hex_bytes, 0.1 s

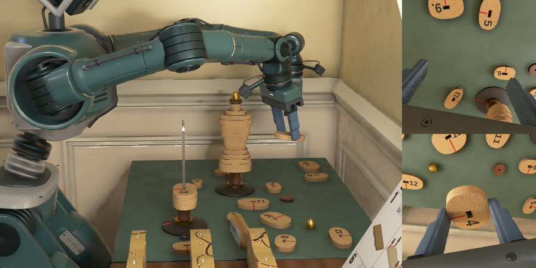R 209 426 1525, 22 97 11, -45 0 89, 50. L 254 463 1822, 0 100 0, 0 0 -100, 102. Base. Camera 644, 0 27 96, 100 0 0

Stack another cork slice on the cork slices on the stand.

88785D6EA83981A9238FA800800800800800800121800800800
